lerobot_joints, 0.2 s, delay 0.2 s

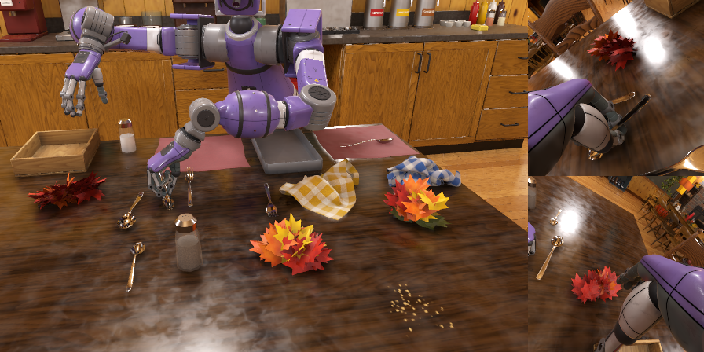R joints 131 79 -79 123 74 -77 46, 497 -297 950, 0 0 -100, 100 0 0, 96, tips 15 -12 123, 21 106 124, 4 106 125, -13 107 122. L joints 103 21 -75 84 66 -58 4, 583 -55 770, 0 0 -100, -55 83 0, 0, tips 15 -44 123, 23 -52 125, 6 -52 124, -10 -43 56. Torso joints 293. Base. Camera 1397 418 1258, -87 -24 -44, -26 97 0
{"right_j1.pos": 131.1, "right_j2.pos": 78.6, "right_j3.pos": -79.4, "right_j4.pos": 123.2, "right_j5.pos": 73.9, "right_j6.pos": -76.9, "right_j7.pos": 45.8, "right_grip.pos": 100, "right_thumb_x.pos": 14.9, "right_thumb_y.pos": -12.0, "right_thumb_z.pos": 123.1, "right_index_x.pos": 21.1, "right_index_y.pos": 105.6, "right_index_z.pos": 124.2, "right_middle_x.pos": 3.9, "right_middle_y.pos": 106.3, "right_middle_z.pos": 125.3, "right_ring_x.pos": -12.6, "right_ring_y.pos": 106.7, "right_ring_z.pos": 121.6, "left_j1.pos": 102.7, "left_j2.pos": 20.6, "left_j3.pos": -74.8, "left_j4.pos": 84.4, "left_j5.pos": 66.2, "left_j6.pos": -57.8, "left_j7.pos": 4.1, "left_grip.pos": 0, "left_thumb_x.pos": 15.5, "left_thumb_y.pos": -44.1, "left_thumb_z.pos": 122.9, "left_index_x.pos": 23.5, "left_index_y.pos": -52.0, "left_index_z.pos": 124.7, "left_middle_x.pos": 6.2, "left_middle_y.pos": -51.9, "left_middle_z.pos": 123.7, "left_ring_x.pos": -10.1, "left_ring_y.pos": -42.8, "left_ring_z.pos": 55.8, "t1.pos": 292.5, "forward.pos": 0.0, "left.pos": 0.0, "turn_left.pos": 0.0}

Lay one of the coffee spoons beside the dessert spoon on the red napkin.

{"right_j1.pos": 131.1, "right_j2.pos": 78.6, "right_j3.pos": -79.4, "right_j4.pos": 123.2, "right_j5.pos": 73.9, "right_j6.pos": -76.9, "right_j7.pos": 45.8, "right_grip.pos": 100, "right_thumb_x.pos": 14.9, "right_thumb_y.pos": -12.0, "right_thumb_z.pos": 123.1, "right_index_x.pos": 21.1, "right_index_y.pos": 105.6, "right_index_z.pos": 124.3, "right_middle_x.pos": 3.9, "right_middle_y.pos": 106.3, "right_middle_z.pos": 125.3, "right_ring_x.pos": -12.6, "right_ring_y.pos": 106.7, "right_ring_z.pos": 121.6, "left_j1.pos": 102.5, "left_j2.pos": 20.6, "left_j3.pos": -74.8, "left_j4.pos": 84.3, "left_j5.pos": 66.1, "left_j6.pos": -57.6, "left_j7.pos": 4.1, "left_grip.pos": 45, "left_thumb_x.pos": 15.4, "left_thumb_y.pos": -15.5, "left_thumb_z.pos": 124.1, "left_index_x.pos": 23.7, "left_index_y.pos": -77.0, "left_index_z.pos": 124.9, "left_middle_x.pos": 6.2, "left_middle_y.pos": -76.6, "left_middle_z.pos": 124.9, "left_ring_x.pos": -10.0, "left_ring_y.pos": -41.6, "left_ring_z.pos": 65.1, "t1.pos": 292.5, "forward.pos": -0.3, "left.pos": 0.0, "turn_left.pos": 0.0}
